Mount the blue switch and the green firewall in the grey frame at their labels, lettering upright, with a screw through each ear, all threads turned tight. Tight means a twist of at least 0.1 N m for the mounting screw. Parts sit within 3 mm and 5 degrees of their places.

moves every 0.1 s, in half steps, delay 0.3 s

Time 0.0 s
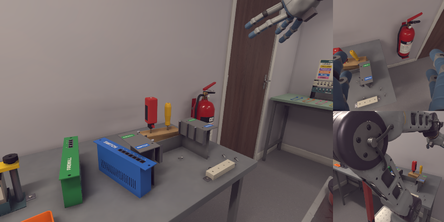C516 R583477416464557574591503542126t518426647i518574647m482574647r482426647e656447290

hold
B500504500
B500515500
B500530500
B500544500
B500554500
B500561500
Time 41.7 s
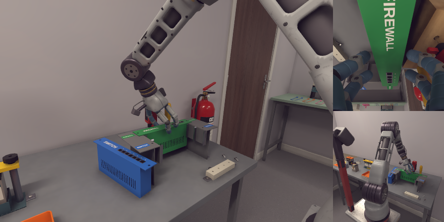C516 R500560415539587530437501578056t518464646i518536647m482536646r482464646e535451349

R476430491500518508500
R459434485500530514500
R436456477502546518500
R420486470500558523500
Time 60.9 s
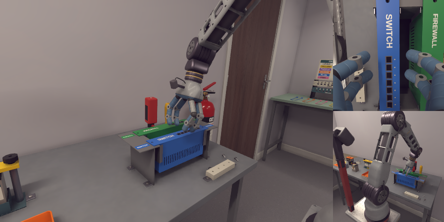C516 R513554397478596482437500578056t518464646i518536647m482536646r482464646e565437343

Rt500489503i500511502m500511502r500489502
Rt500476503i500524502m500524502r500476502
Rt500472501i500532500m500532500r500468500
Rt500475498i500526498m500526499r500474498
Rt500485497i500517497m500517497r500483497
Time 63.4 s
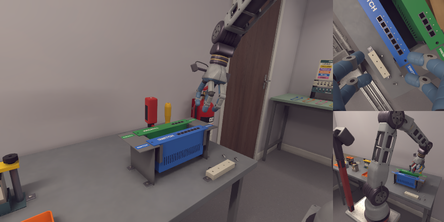C516 R536541407478597488492511599061t518457645i518534634m482532633r482466634e575434337

R560522524494550494500t500509494i500495500m500495500r500505500
R558526526494550494500t500508498i500495500m500496500r500505500
R557530524494548494500t500506500
R556534523497548494500t500505500m500498500
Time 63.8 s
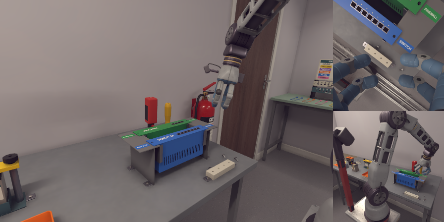C516 R549542413479597491527514595039t518469632i518524631m482523631r482476631e579434338

R553538523497546494500t500506500
R551542522497546497500t500504498i500496498m500495498r500504498
R548546522496546499500t500501500i500499500m500500499r500501500
R548544519497546497500
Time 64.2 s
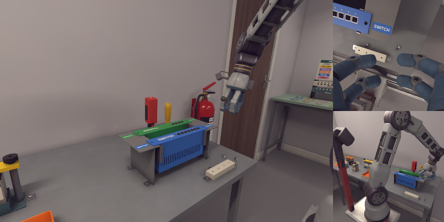C516 R561549418480598495559516579027t518476631i518520631m482520631r482480631e582435342

R544548520497544497500t500501501i500502501m500502501r500498501
R538552518496544499500
R529558516496542499500
R521558515496540499500
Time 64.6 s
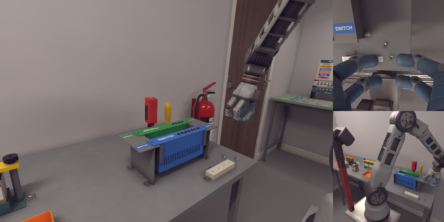C516 R571558422481598499581517556023t518479631i518518630m482519630r482482630e584437348

R504556510499532499500
R483556503500522500500
R466552498500512500500
R459548496500508500500
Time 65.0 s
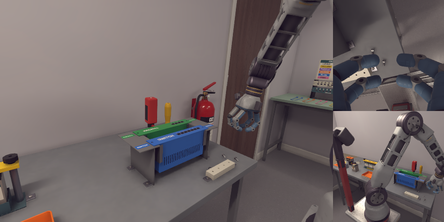C516 R577570426481598501594518529023t518480631i518519631m482519630r482481631e587441357

R460542495
R460536495500502500500
R465530496
R469526495
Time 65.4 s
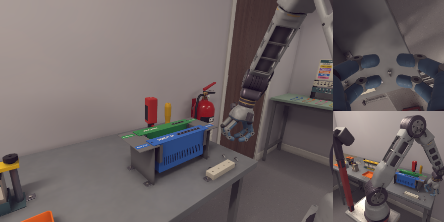C516 R570580425482598503596518520023t518480631i518519631m482519630r482481631e584445363

R476522493
R479516496
R486512497
hold
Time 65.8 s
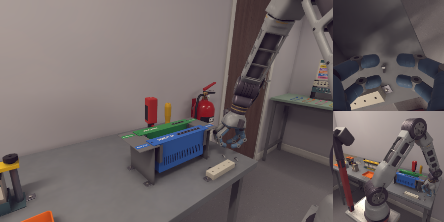C516 R563587424482598503596517520023t518480631i518519631m482519630r482481631e580448368

hold
hold
hold
R496512501
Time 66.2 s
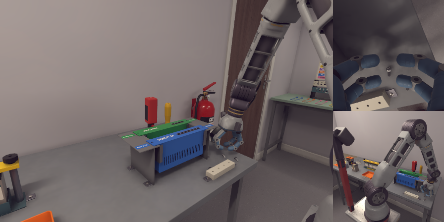C516 R561589424482598503596517520023t518480631i518519631m482519630r482481631e579449369

R494526503t500503500i500498500m500498500r500502500
R493534502500502500500t500506500i500495500m500495500r500505500
R494528500
R497518500t500504500i500495500m500495500r500505500
Rt500503500i500495500m500495500r500505500
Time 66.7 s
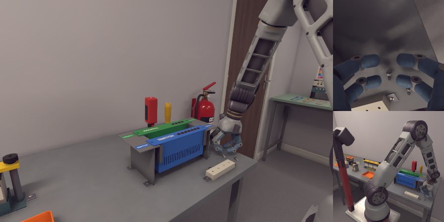C516 R560592424482598503596517520021t518482631i518519631m482518630r482481631e578450371

Ri500495500m500495500r500505500
R500500500t500503500i500495500m500495500r500505500
Rt500504500i500495500m500495500r500505500
Rt500504500i500495500m500500499r500501500
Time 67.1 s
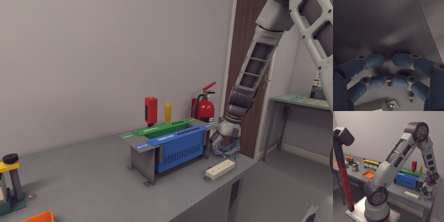C516 R560595424482598503597517519009t518487631i518513631m482513631r482487631e577452374

Rt500504500i500495500m500500499r500500499
Rt500505499m500500499r500500499
Rt500500499i500498499m500497499r500503499
Rt500500498i500497497m500496498r500505498
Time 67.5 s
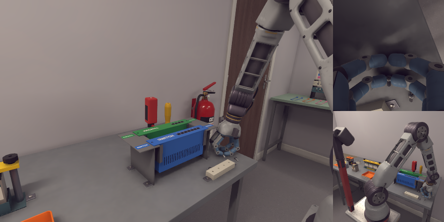C516 R560595424482598503597517519000t518491631i518507631m482511631r482489631e577452374

hold
Ri500498498
R501498501
R509486503
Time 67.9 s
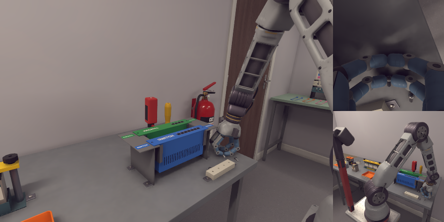C516 R560595424482598503597517519000t518492630i518505630m482511631r482490631e577452374

R520468502
R533446504
R541428506500496500500
R544410506499490504500
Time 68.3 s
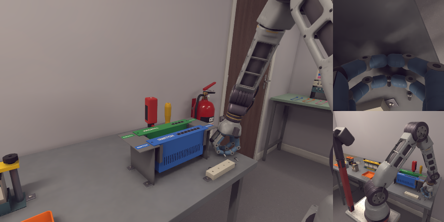C516 R561593424482598503597517519000t518492630i518505630m482511631r482490631e578452373

R540400505494480509500
R524400504492464517500
R507408501491450524500
R489424497492444531500
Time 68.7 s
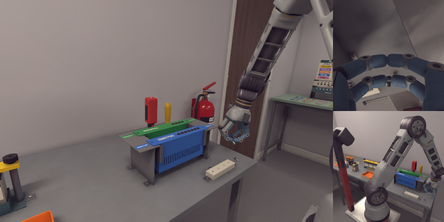C516 R569577425479598502595520523000t518492630i518505630m482511631r482490631e583445364

R477440495494444535500
R470450493495446537500
R469450495498446540500
R469452495501448542500
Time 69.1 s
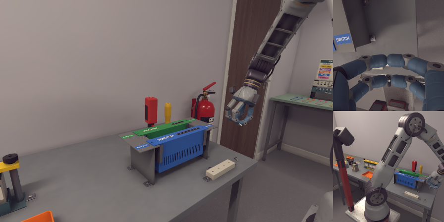C516 R569559425464592487577537552000t518492630i518505630m482511631r482490631e588442359

R470454493502450547500
R469458492504454548500
R467462493507456551500
R464472491509458551500
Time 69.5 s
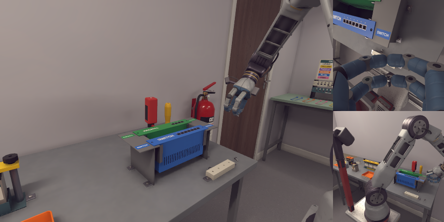C516 R562549423448580469539554574000t518492630i518505630m482511631r482490631e589445364

R462482491512462554500
R457492489512466556500
R457500489514468558500
R453510488515472559500
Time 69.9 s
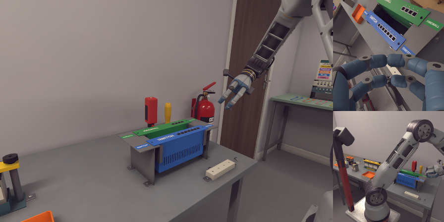C516 R554541421435561455494556583000t518492630i518505630m482511631r482490631e590450370

R452520487515476559500
R449528487515480559500
R452528487517484558500
R459528488516488549500
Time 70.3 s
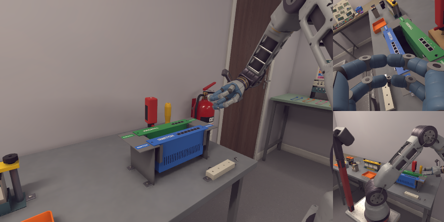C516 R545541419425537444456536582000t518492630i518505630m482511631r482490631e589457379

R470530491512492539500
R486532495507496524500
R497534497503498511500
R503520497501500504500
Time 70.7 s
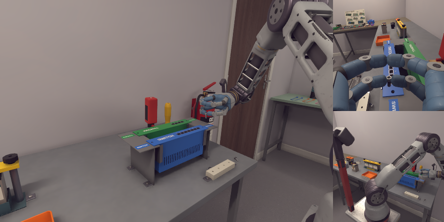C516 R535546416422514439439507579000t518492630i518505630m482511631r482490631e585466389

hold
hold
hold
R500500500
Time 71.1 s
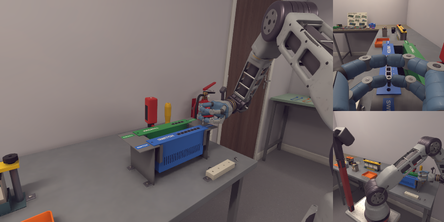C516 R535551415422509438438500578000t518492630i518505630m482511631r482490631e585472394

R500502500
R501506501
R504510501
R503510500
R499510499
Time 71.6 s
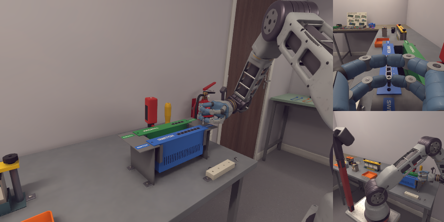C516 R535551415422509438438500578000t518492630i518505630m482511631r482490631e585472394

R497508497
R497506497
R499504499
R500504500
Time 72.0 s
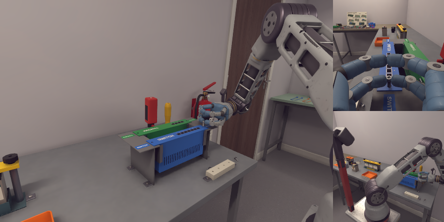C516 R535553415422509438438500578000t518492630i518505630m482511631r482490631e585474394

R501506501
R500508500
R500506500
hold
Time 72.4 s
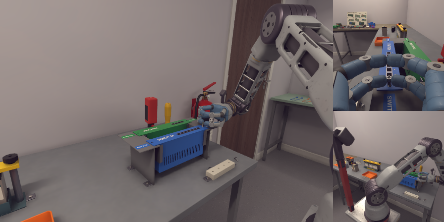C516 R535554415422509438438500578000t518492630i518505630m482511631r482490631e585474395

hold
R500502500i500500499m500497498r500503498
Rt500496500i500506500m500501499r500498499
Rt500491501i500512501m500507500r500493500
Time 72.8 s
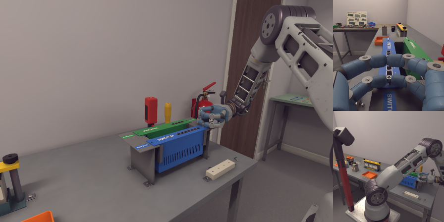C516 R535555415422509438438500578000t518492630i518505630m482511631r482490631e585475395

Rt500489501i500513501m500508500r500491500
hold
Rm500504500
hold
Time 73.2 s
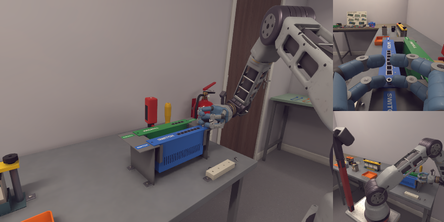C516 R535555415422509438438500578010t518486630i518512630m482514630r482486630e585475395

R500498500
R504488496
R508476491499500496500
R513464498491502483500
R510460513485504469500
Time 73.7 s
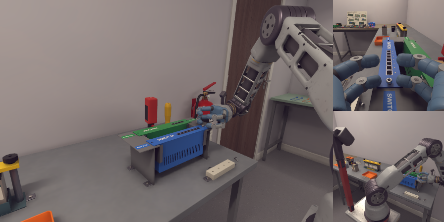C516 R535555415422509438438500578023t518480631i518519630m482519630r482481631e585475395

R506462534477510452500
R499470550471514438500
R497474558468518433500
R495476559468522433500
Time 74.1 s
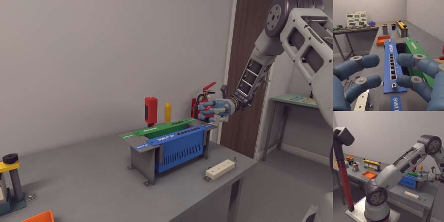C516 R537549415422514439440511579023t518480631i518519630m482520630r482481631e586469391

R497480558468528433500
R495486557469532434500
R495494554471536435500
R495502551473538435500
